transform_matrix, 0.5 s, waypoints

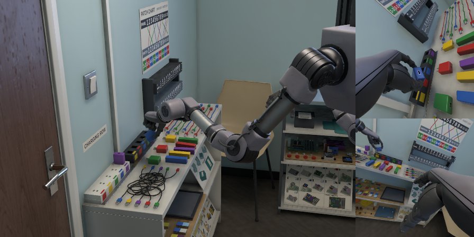R 498 -128 153, 8 40 -91, 86 44 26, 96, tips 15 -12 123, 26 105 124, 5 106 125, -16 106 122, -40 102 103. L 654 435 122, 34 16 -93, -93 20 -30, 9, tips 21 -38 125, 24 -89 125, 5 -34 76, -11 -33 67, -26 -32 61. Base. Camera -812 1231 785, 80 -50 -34, -54 -84 -3
right matrix: -0.509 0.858 0.075 0.498 0.804 0.442 0.397 -0.128 0.308 0.263 -0.915 0.153; gripper: 0.096; thumb: 0.015 -0.012 0.123; index: 0.026 0.105 0.124; middle: 0.005 0.106 0.125; ring: -0.016 0.106 0.122; little: -0.040 0.102 0.103
left matrix: -0.134 -0.932 0.337 0.654 -0.966 0.198 0.163 0.435 -0.219 -0.304 -0.927 0.122; gripper: 0.009; thumb: 0.021 -0.038 0.125; index: 0.024 -0.089 0.125; middle: 0.005 -0.034 0.076; ring: -0.011 -0.033 0.067; little: -0.026 -0.032 0.061
base: 0.000 0.000 0.000

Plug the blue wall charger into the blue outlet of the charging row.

right matrix: -0.509 0.858 0.075 0.498 0.804 0.442 0.397 -0.128 0.307 0.263 -0.915 0.153
left matrix: 0.202 -0.933 0.298 0.598 -0.946 -0.264 -0.186 0.533 0.252 -0.245 -0.936 0.146; gripper: 0.000; thumb: 0.024 -0.062 0.115; index: 0.022 -0.064 0.122; middle: 0.005 -0.035 0.075; ring: -0.010 -0.033 0.068; little: -0.026 -0.032 0.062
